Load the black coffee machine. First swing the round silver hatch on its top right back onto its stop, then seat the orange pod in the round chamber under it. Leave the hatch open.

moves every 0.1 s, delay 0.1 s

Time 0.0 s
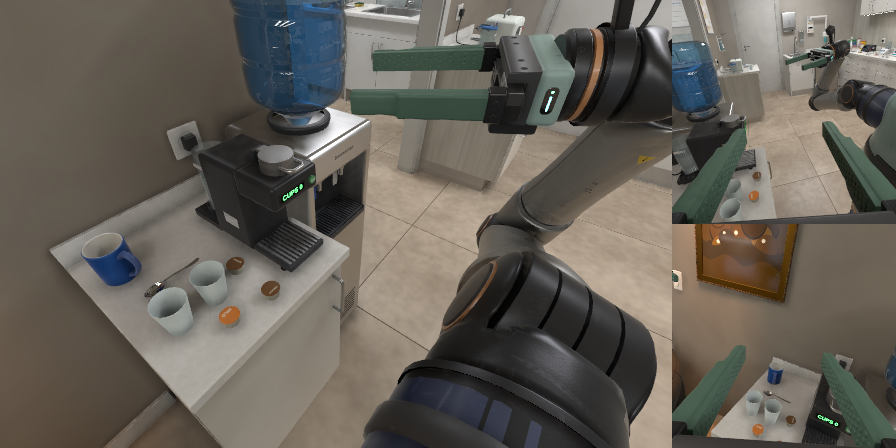C541 R506523324404509525524492597080e564585336 L426521263573516566567500426080e395573189

hold
R500503503502500499500
R499508509506500496494
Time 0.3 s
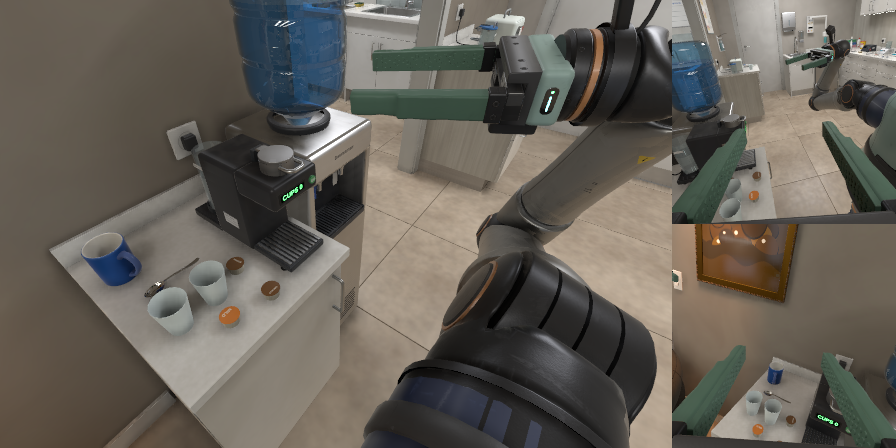C541 R506523324404509525524491597080e564585336 L426521263573516566567500426080e395573189

R498513515510501494500
R497517519513501492491
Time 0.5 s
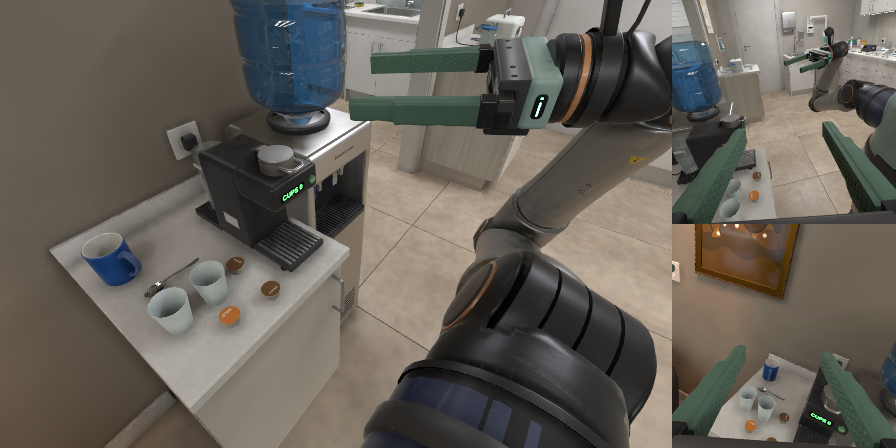C541 R506525326404511526524485596075e563586335 L426521263573516566567500426080e395573189

R497519521514501491500e496518490
R497520522515501490496e502519486
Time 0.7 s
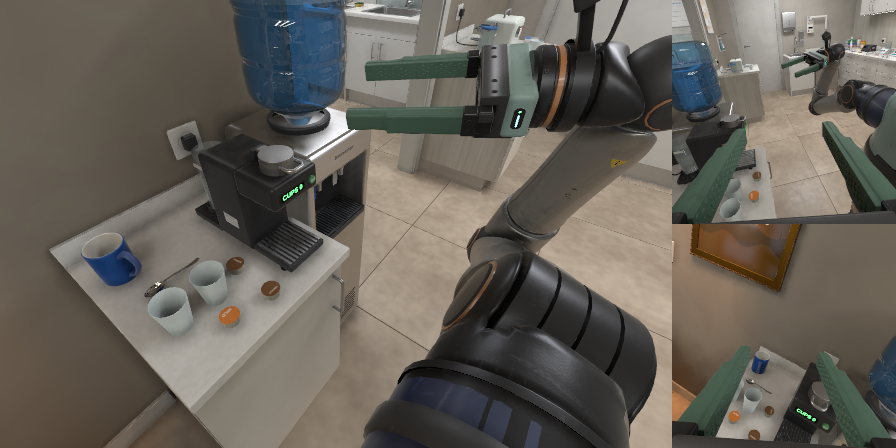C541 R505529331405513528523473593070e561590334 L426521263573516566567500426080e395573189

R497520522515501490500e502518485
R497520522515501491496e504517483
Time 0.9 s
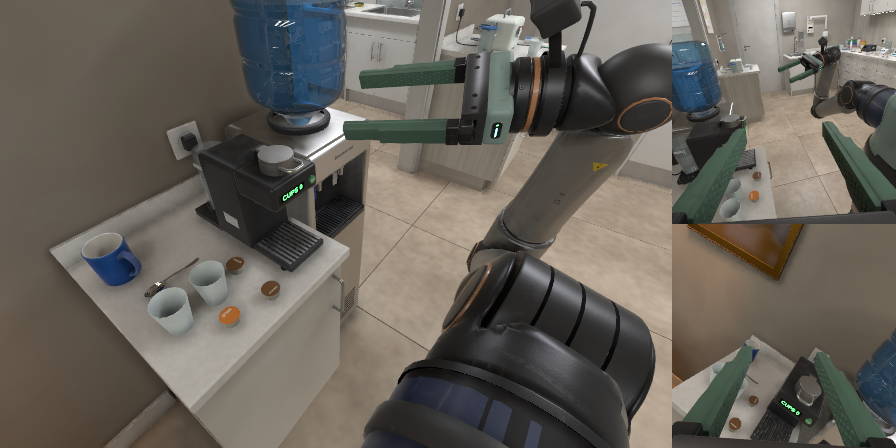C541 R504534335406517530522461590066e562594331 L426521263573516566567500426080e395573189

R497520523516501491500e504516483
R498519522516502491497e501514485
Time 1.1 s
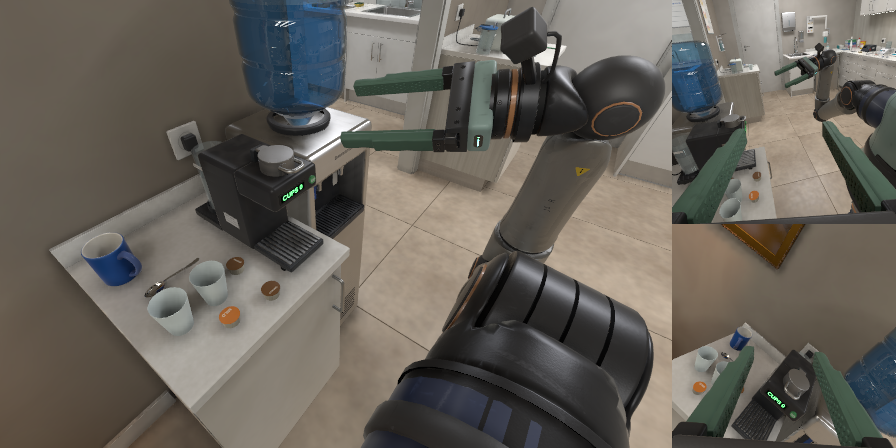C541 R503538340407519533520450585062e562597327 L426521263573516566567500426080e395573189

R498520522516502490500e496513488
R497520522515501490496e495513489
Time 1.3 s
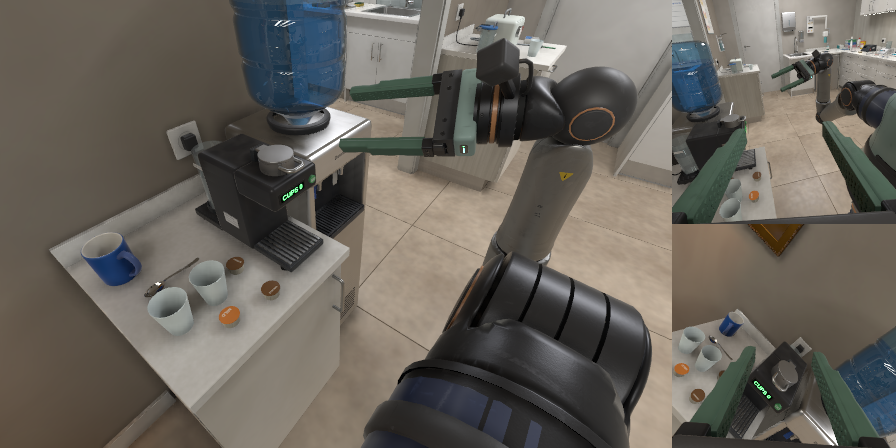C541 R502542345409521536517439577059e563601324 L426521263573516566567500426080e395573189

R496519522515501490500e495512488
R496519521515501491500
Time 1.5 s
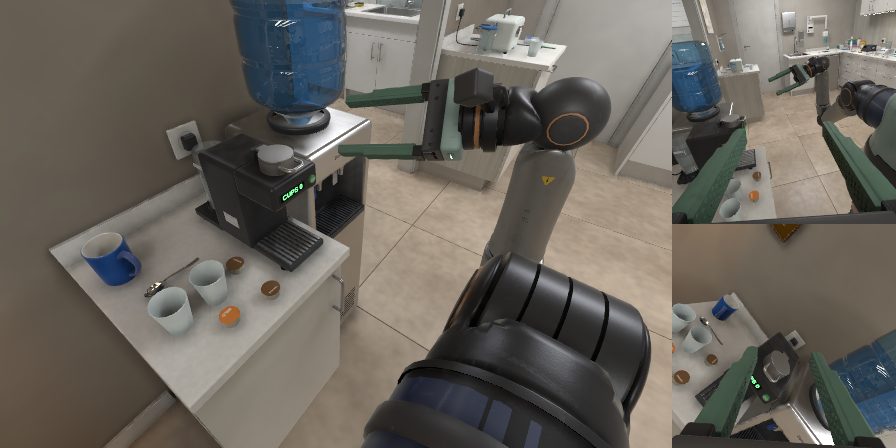C541 R501546350411523539513429570055e562604321 L426521263573516566567500426080e395573189

R495519521515501491500
R494519521515501490495
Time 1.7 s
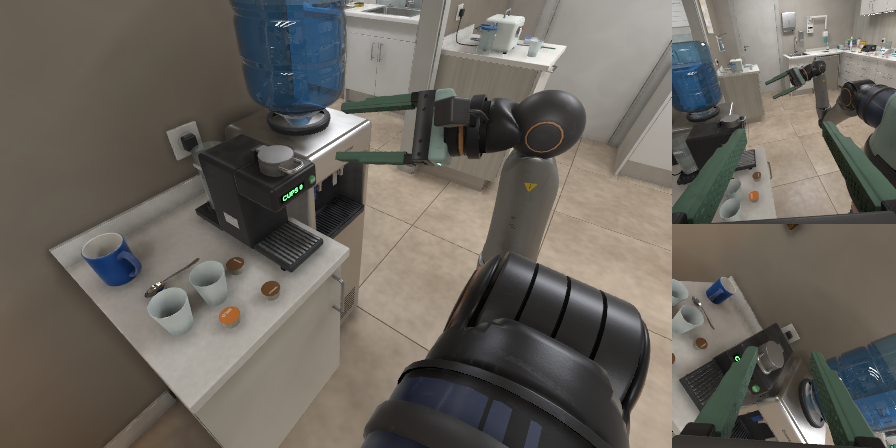C541 R500551355413524543508421561055e560607318 L426521263573516566567500426080e395573189

R494518520515501490500
R493518519515501491500
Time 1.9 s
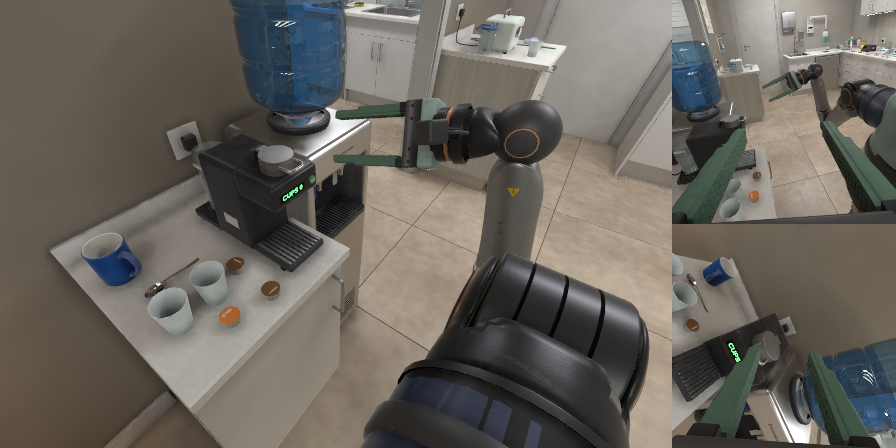C541 R498555359415525546503414552050e560609316 L426521263573516566567500426080e395573188

R490518518515501491500
R488518517516501490500
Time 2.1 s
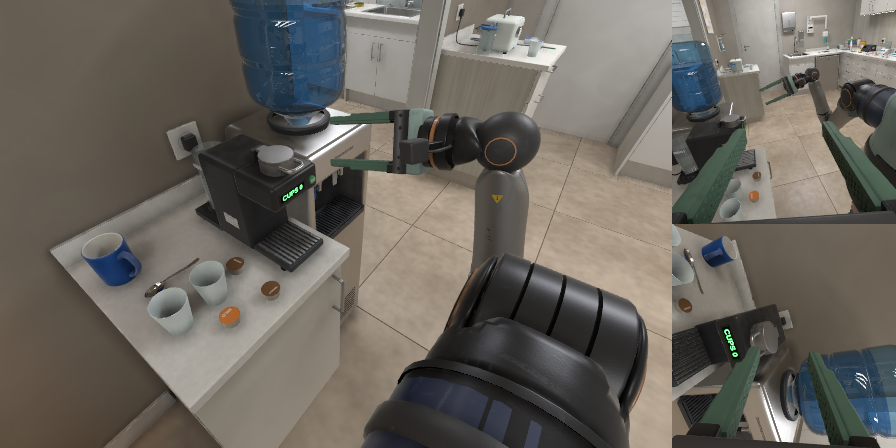C541 R496559364417525549498409541050e559611312 L426521263573516566567500426080e395573189

R487518515515501491500
R485518514515501491500
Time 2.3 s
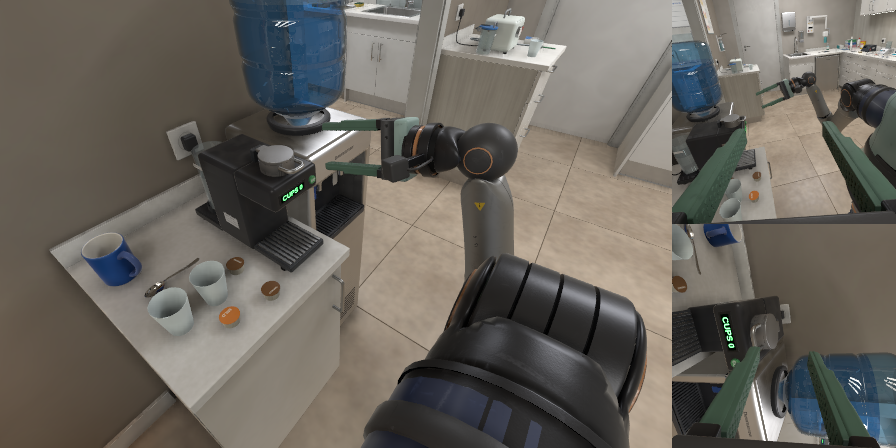C541 R493563367419524553491405530050e559613310 L426521263573516566567500426080e395573188

R487514511512501493500
R491510508509501495500
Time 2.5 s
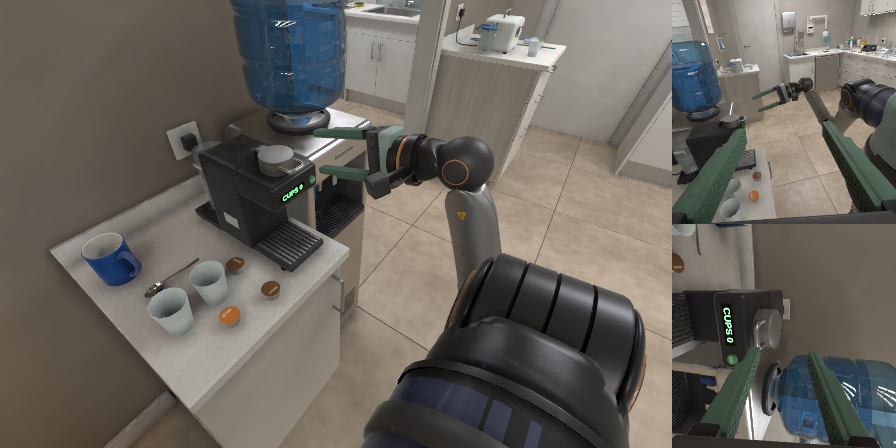C541 R490567370421523556485403520050e558615306 L426521263573516566567500426080e395573188

R495506505505500497500
hold
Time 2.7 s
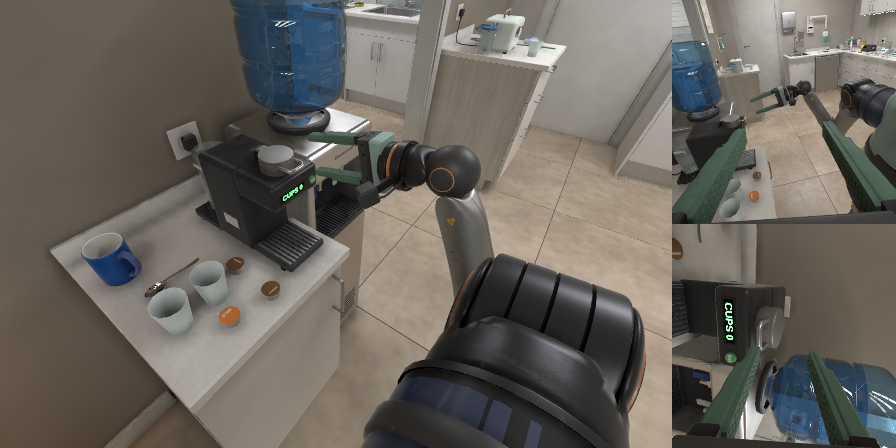C541 R488569372422522558483403514050e558616305 L426521263573516566567500426080e395573188

hold
R499501501501500501500
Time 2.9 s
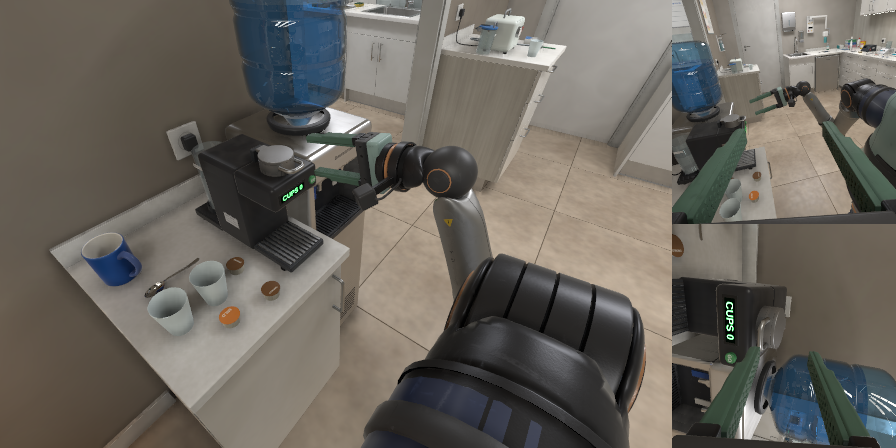C541 R488569372422522558482403513050e558616304 L426521263573516566567500426080e395573188

R492511508504499505500
R484520514507498509500
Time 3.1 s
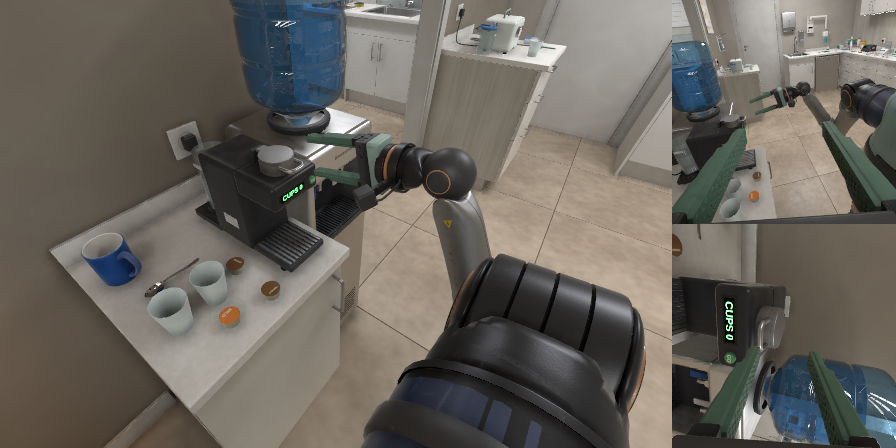C541 R487569373421520558483402512050e558616304 L426521263573516566567500426080e395573189

R482517515506499508500
R483508513503500505500
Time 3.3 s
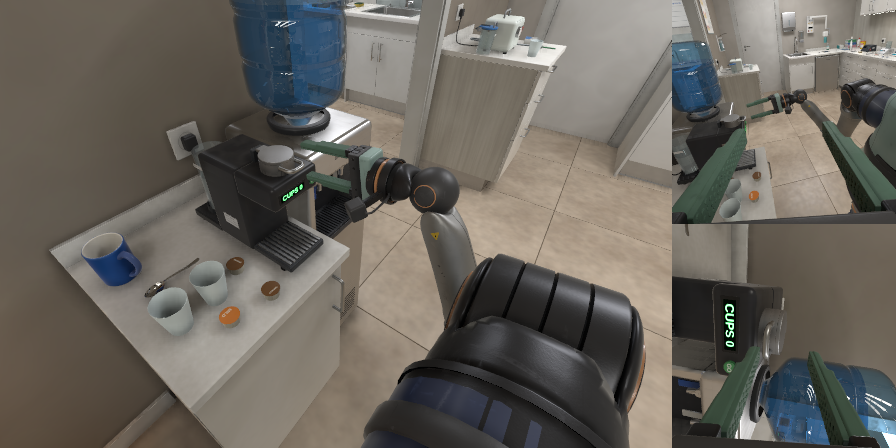C541 R483575376419512558490401507050e555619298 L426521263573516566567500426080e395573188

R486501511
R490498508
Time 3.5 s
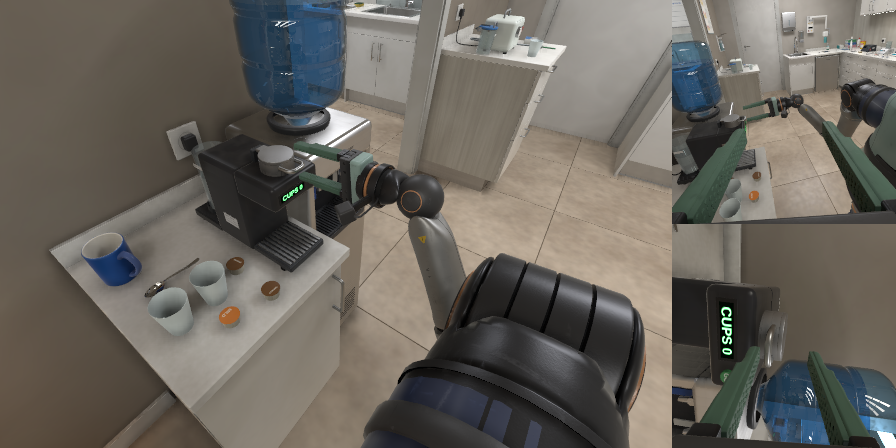C541 R480575379419509558493400505050e552621296 L426521263573516566567500426080e395573189

R491499506499500498500e492499512
R491502506497500496500
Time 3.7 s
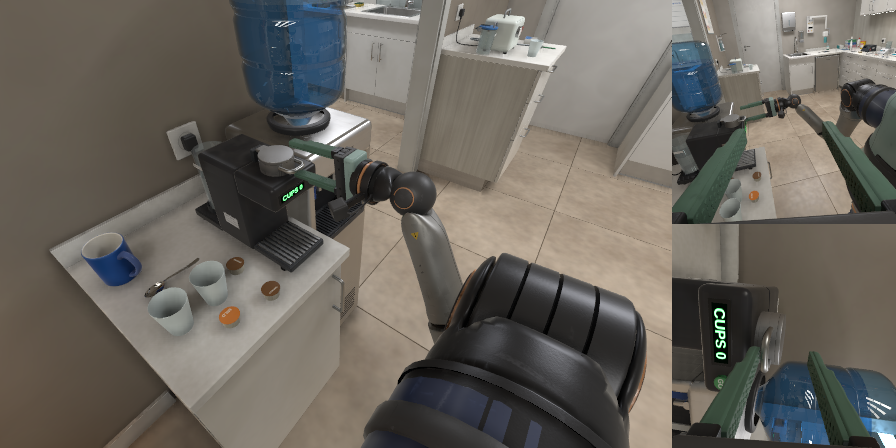C541 R478575380419509558493400505050e550620298 L426521263573516566567500426080e395573188

R492503506494500492500
R493504505491499488500
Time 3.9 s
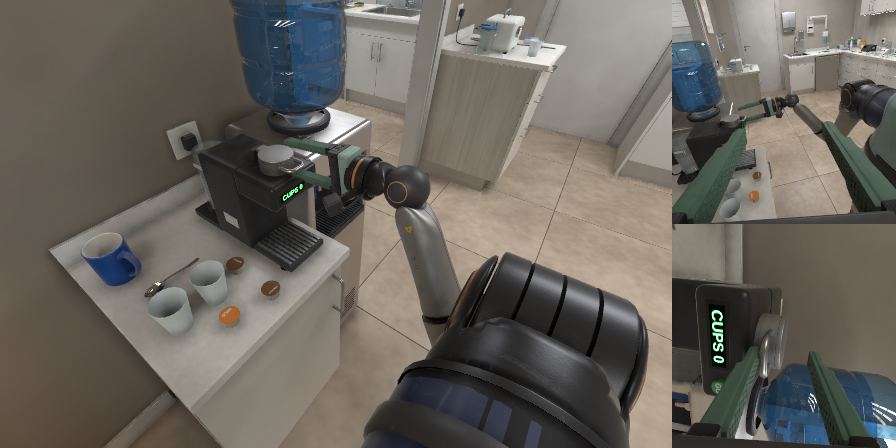C541 R475575381419514558489401508050e548620301 L426521263573516566567500426080e395573189

R495504503489499487500
R495504503489500486500
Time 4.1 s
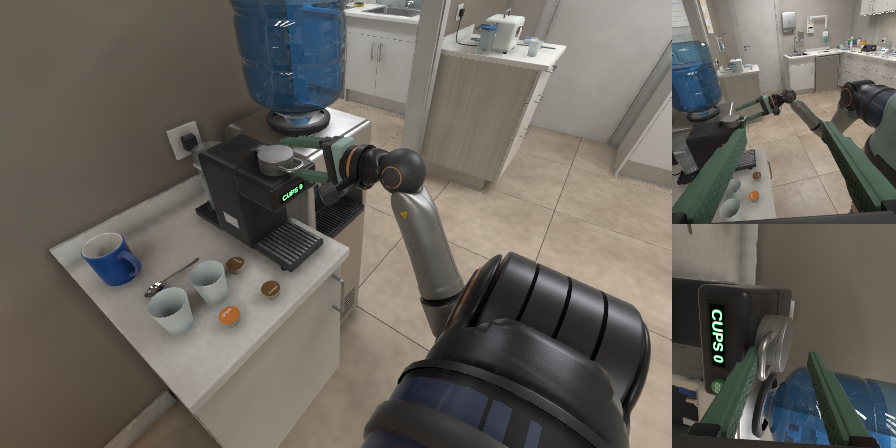C541 R474576382421525556480403514050e549617308 L426521263573516566567500426080e395573189

R494504502489500486500
R495502501489499487500e497476534
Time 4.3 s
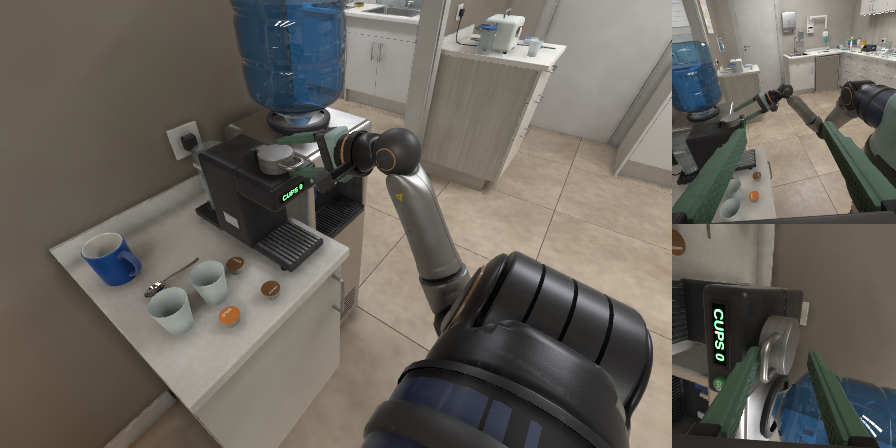C541 R474576383425537554470407522050e549612316 L426521263573516566567500426080e395573189

R500492498492499490500e496476530
R503479496495500493500e498473528
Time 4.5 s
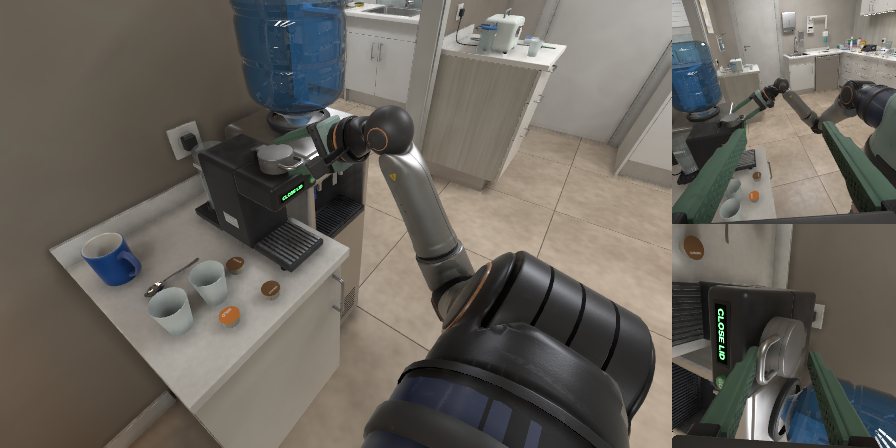C541 R473576383429549550461413529050e549607324 L426521263573516566567500426080e395573188

R500468499497500496500e495469529
R493464503498499497500e491465530
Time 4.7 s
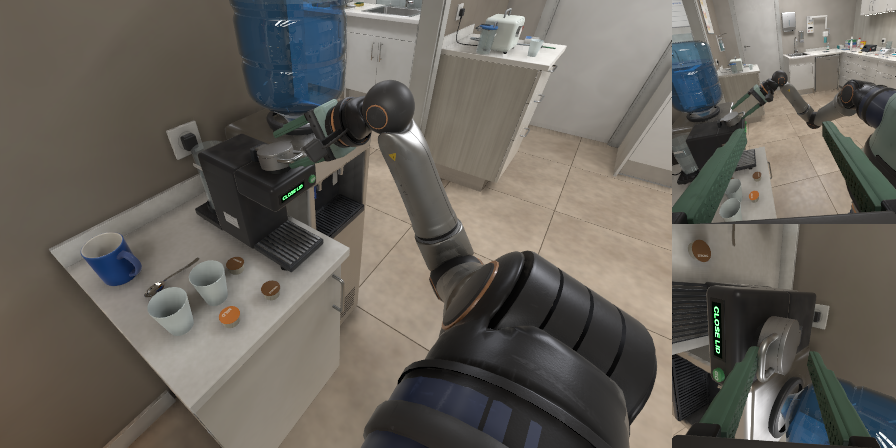C541 R474571382431553549457415531051e548601330 L426521263573516566567500426080e395573189

R486463509498499497500e487461531
R481466513498499497500e483461527
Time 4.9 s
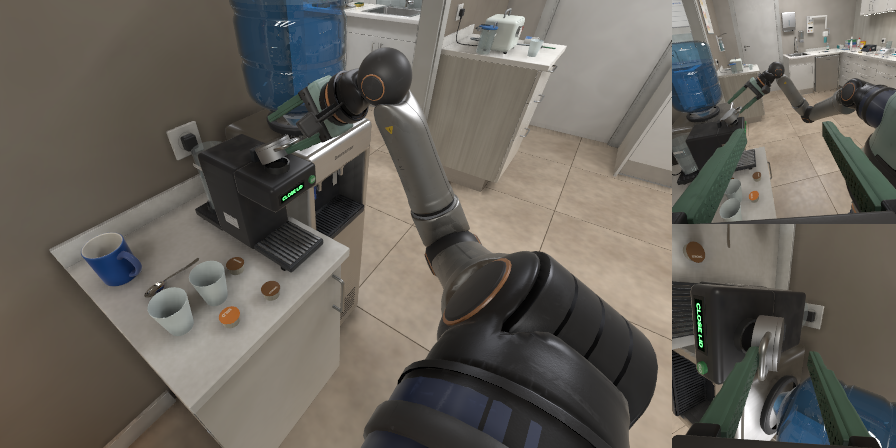C541 R472563384432556548455417532051e546594336 L426521263573516566567500426080e395573188

R477472516498500498500
R474476517499500498500
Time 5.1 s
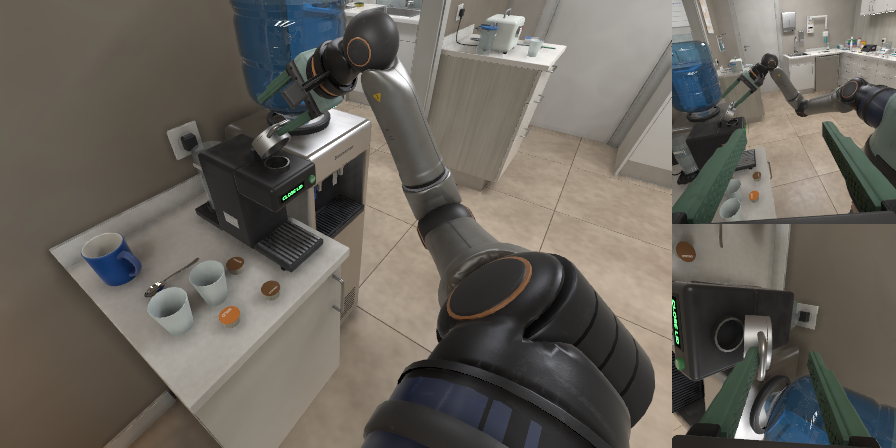C541 R469556387434559547452419534051e543585342 L426521263573516566567500426080e395573189

R474483517499500498500
R476488516499499499500
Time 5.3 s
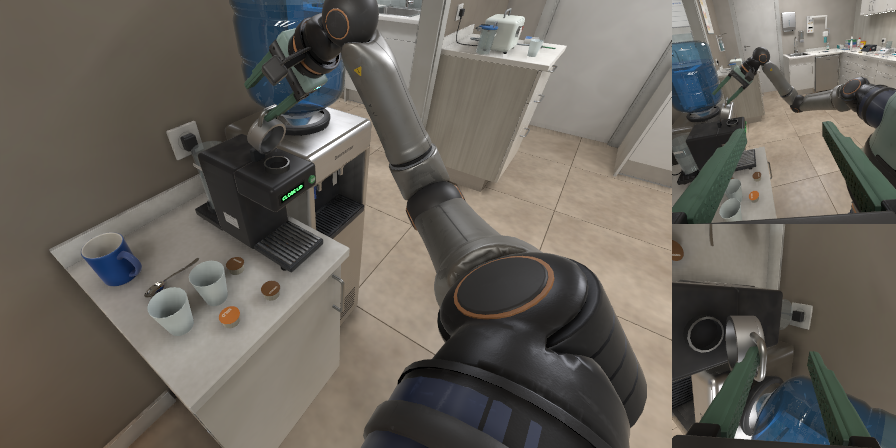C541 R463552391435561547451420535051e538578346 L426521263573516566567500426080e395573188

R480492513e478489504
R485495509500500500500
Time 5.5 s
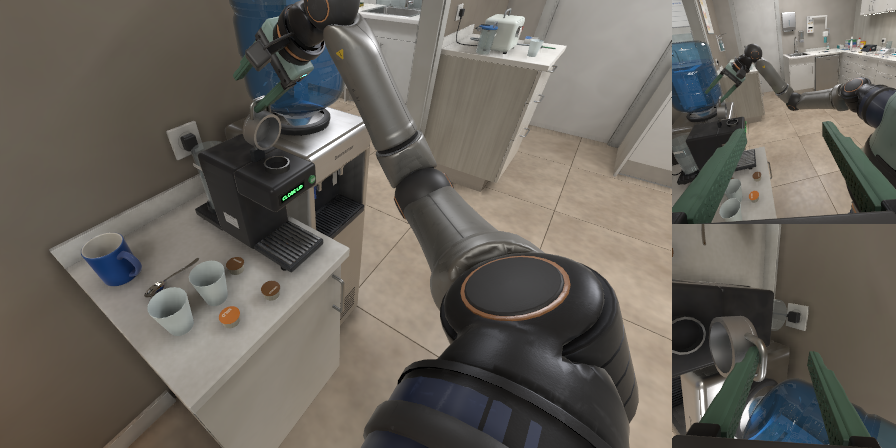C541 R459550394436562546450421536051e533574348 L426521263573516566567500426080e395573188

R492497504
hold
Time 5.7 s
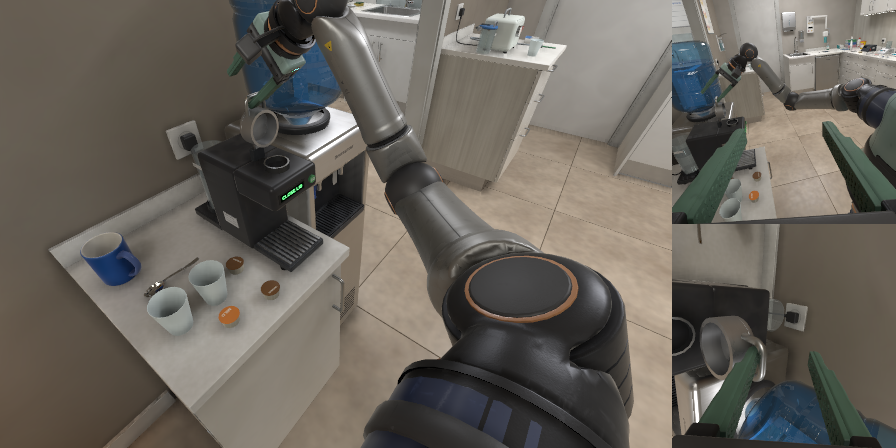C541 R457549396437563545449422537052e528572348 L426520263573516566567500426080e395573189

hold
hold
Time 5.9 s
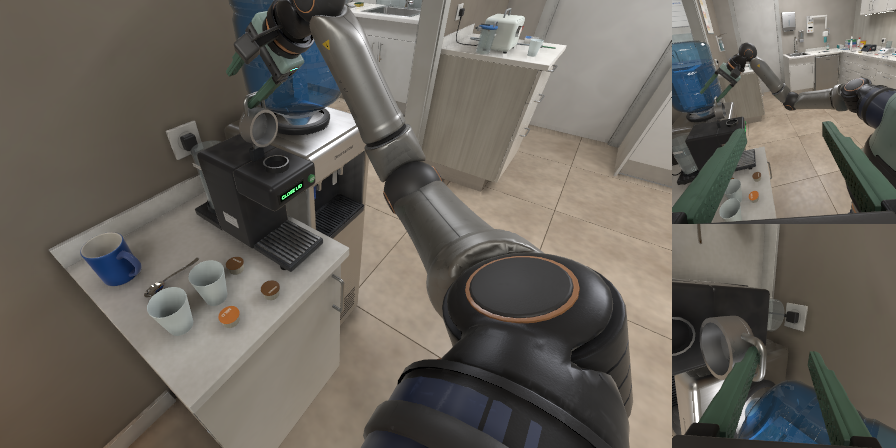C541 R456549396437563545449422537051e528571348 L426520263573516566567500426080e395573189

R498501499
R502503496
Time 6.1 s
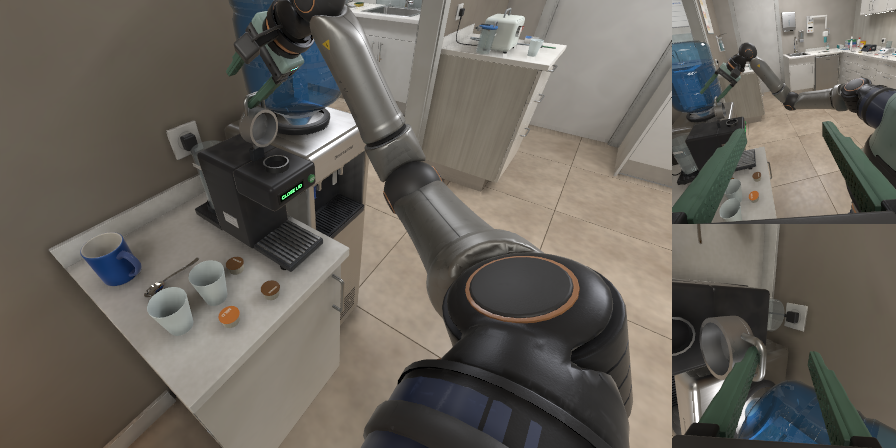C541 R456549396437563545449422537051e528571348 L426520263573516566567500426080e395573189

R510499490498502502500
R518496481494505503500e516500500
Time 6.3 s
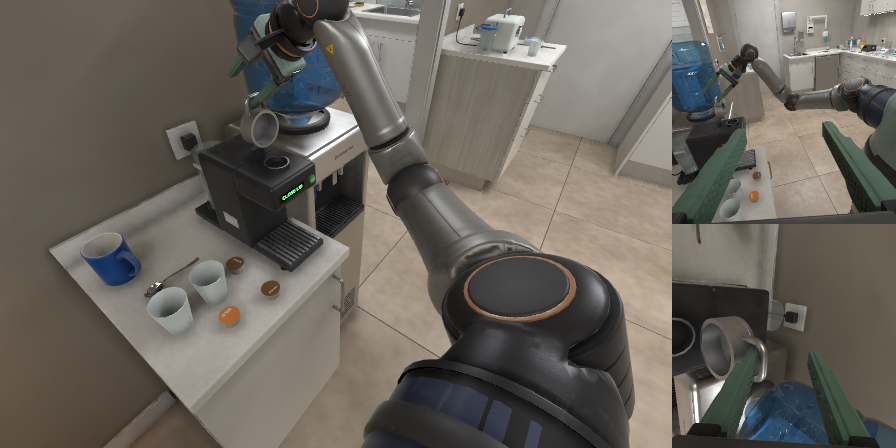C541 R457550395436562546450421537050e530572348 L426521263573516566567500426080e395573189

R516501467490508505500e525500499
R509508454486510506500e529497499
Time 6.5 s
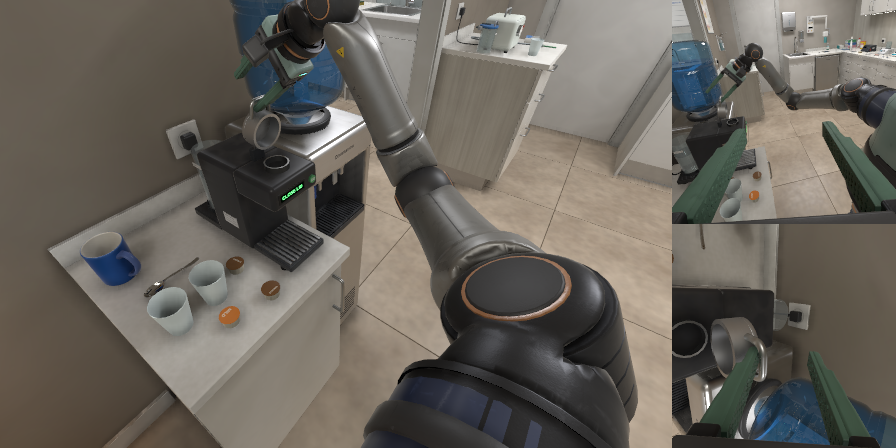C541 R461550391437562546454422542050e533573347 L426521263573516566567500426080e395573188

R498518449484511505500e520501498
R492528453484512505500e513505497
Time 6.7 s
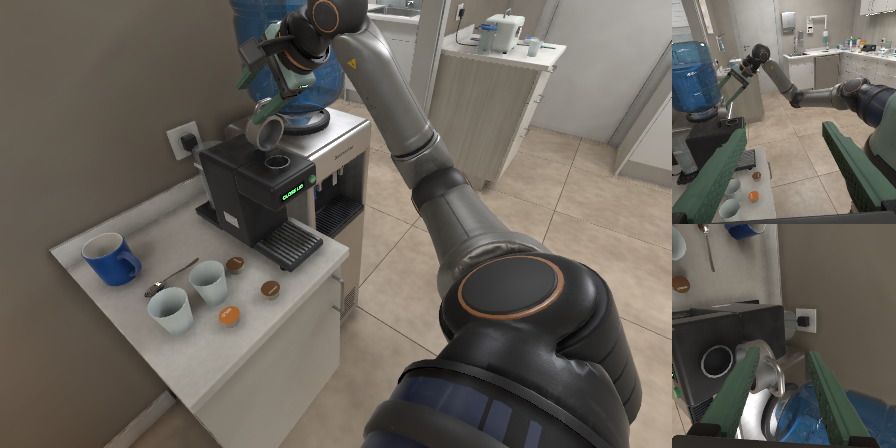C541 R462552381437564545461425553050e539573348 L426521263573516566567500426080e395573189

R491530455485511506500e508508496
R491529452485511506500e506507497
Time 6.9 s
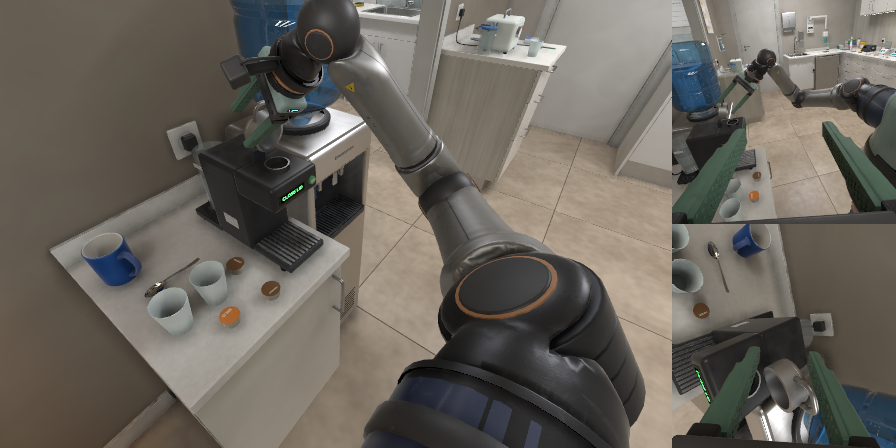C541 R460559371439566543469430564050e542574347 L426521263573516566567500426080e395573188

R490530454484511506500e501506497
R490532459485511506500e496512496
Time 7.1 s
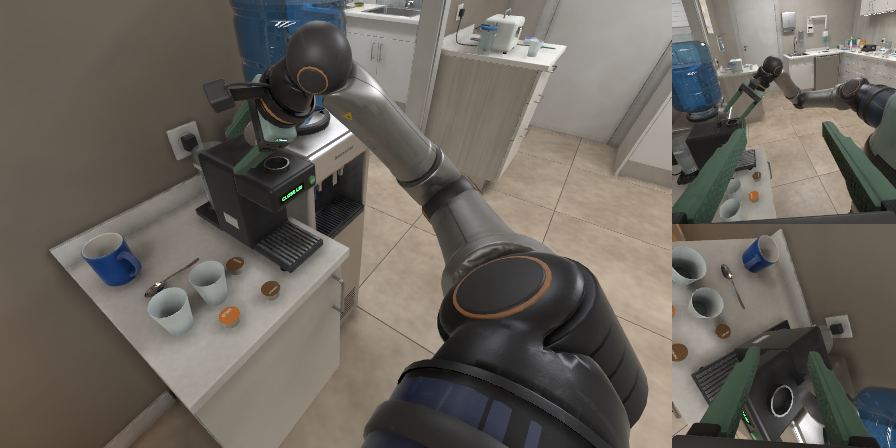C541 R458565361439568541478436574050e543576346 L426521263573516566567500426080e395573189

R491534464485511506500
R492536468485512506500
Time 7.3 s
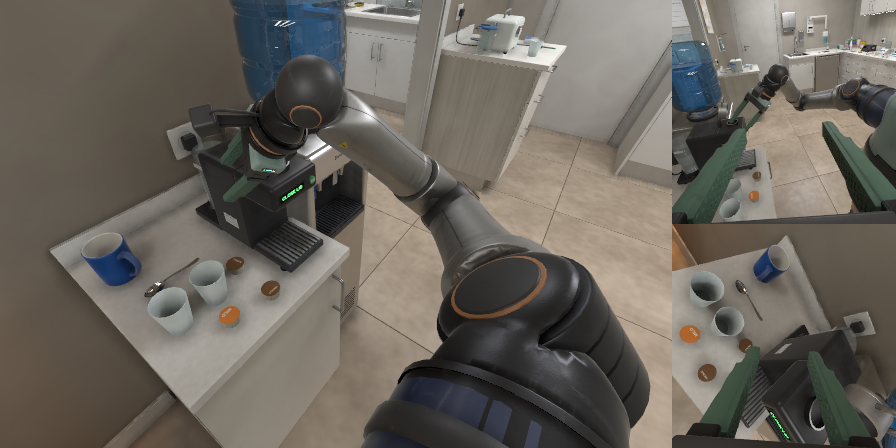C541 R456572352440570539487444582050e543578345 L426521263573516566567500426080e395573189

R492540472485512506500
R492542477485511506500
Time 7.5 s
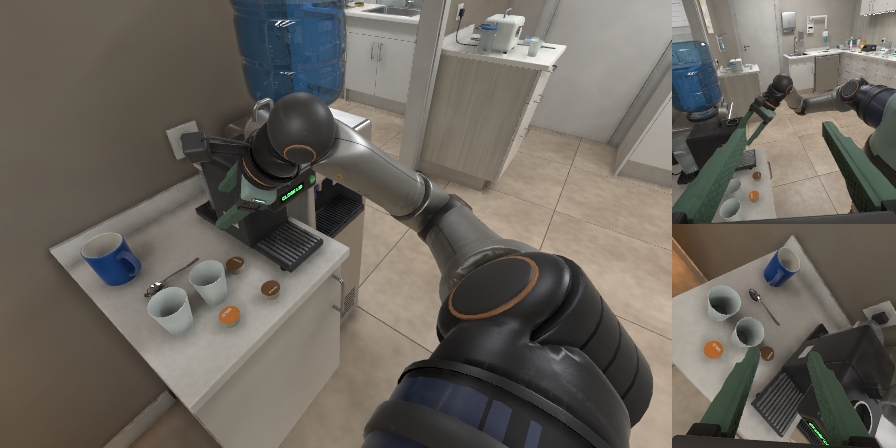C541 R454580346440571536497453588050e541583344 L426520263573516566567500426080e395573189

R492547482485511506500
R492549487486512506500
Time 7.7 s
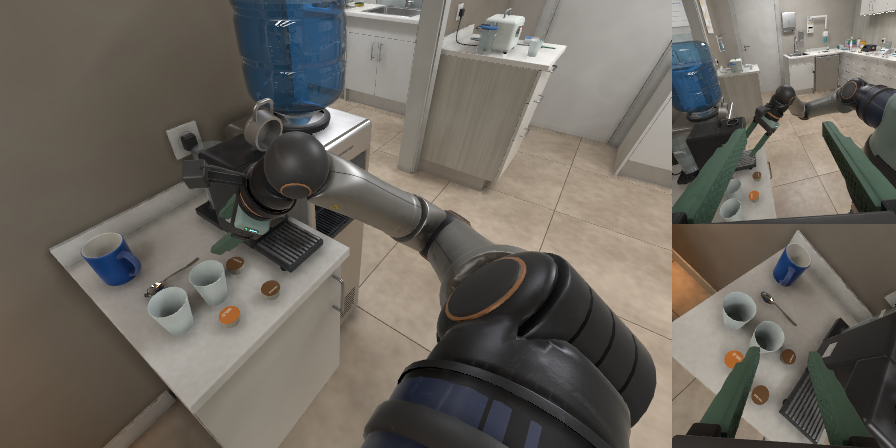C541 R452590341440573533507463593050e542589340 L426521263573516566567500426080e395573189

R493551491486512505500e512530474
R493553493486512505500
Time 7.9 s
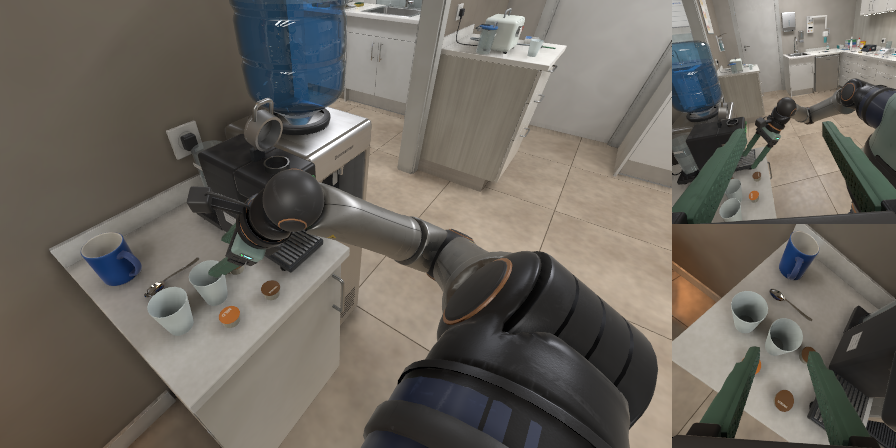C541 R451601338439573531516474595050e545595336 L426521263573516566567500426080e395573189

R493554495486511506500
R493550495487510506500
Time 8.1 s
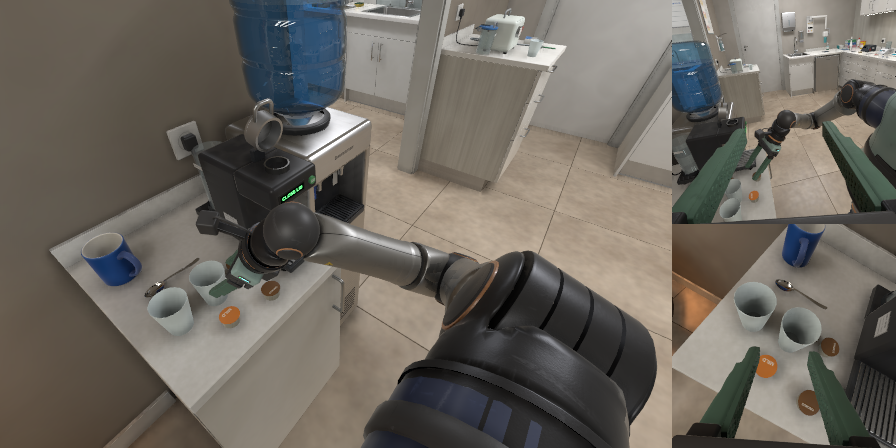C541 R449613337439574528526485596050e547602330 L426521263573516566567500426080e395573189

R495539496490509504500
R497528497493506503500
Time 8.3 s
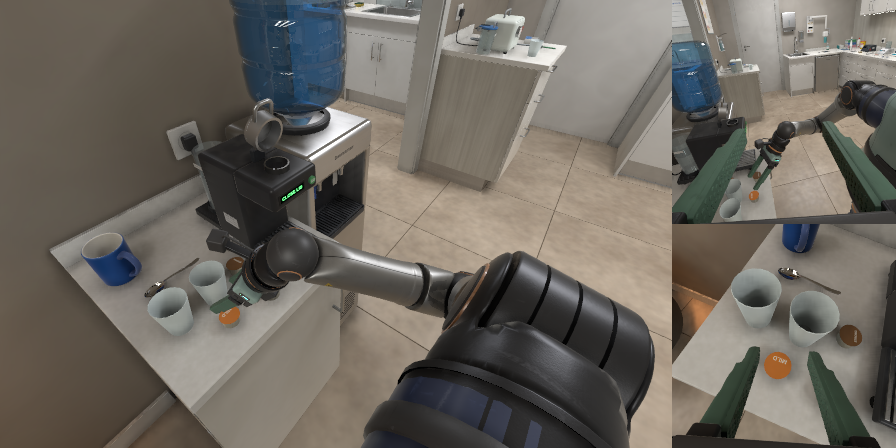C541 R448624336438574525533495594050e551606324 L426521263573516566567500426080e395573189

R499514499497503502500
R500505500
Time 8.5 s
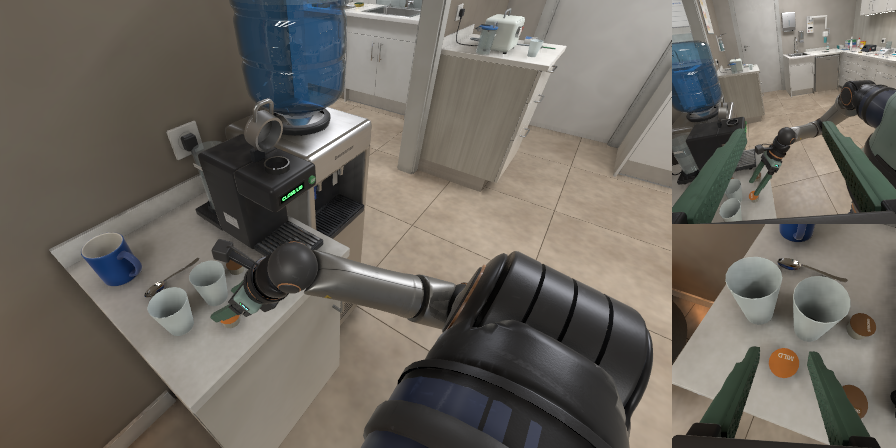C541 R447629335438574524536500593050e552609320 L426521263573516566567500426080e395573189

hold
hold
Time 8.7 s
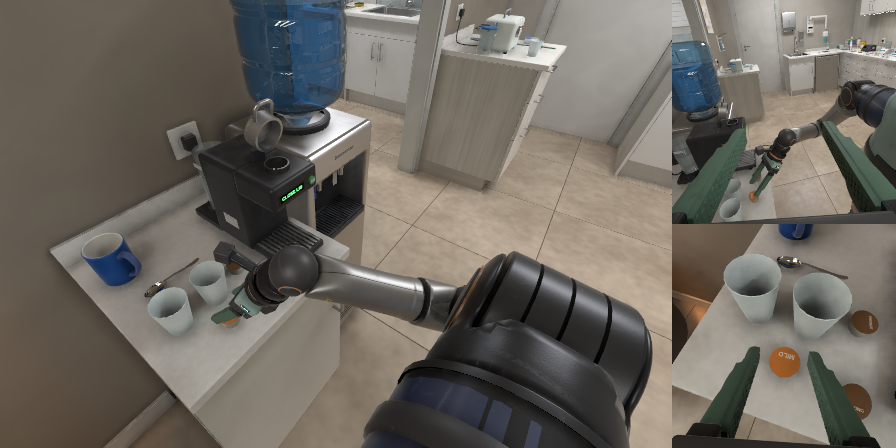C541 R447630335437574525537500593050e552609319 L426521263573516566567500426080e395573189

R496512503
R494523505
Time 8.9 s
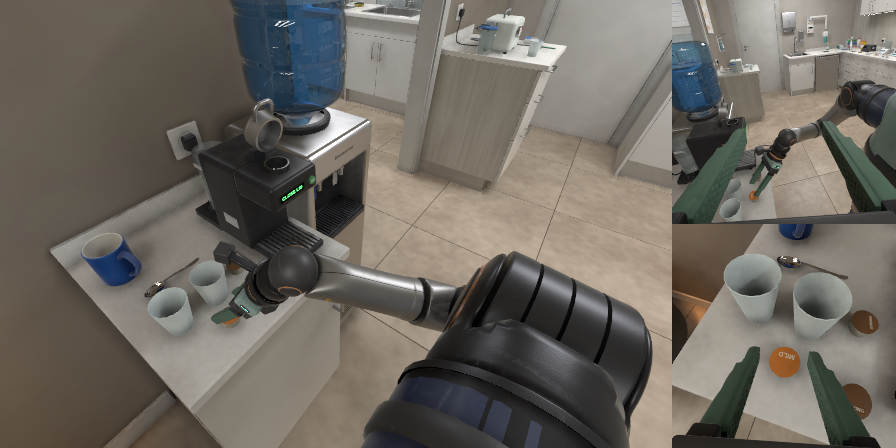C541 R447630336437574525537500593050e552609319 L426521263573516566567500426080e395573189

R495526504
R498520502
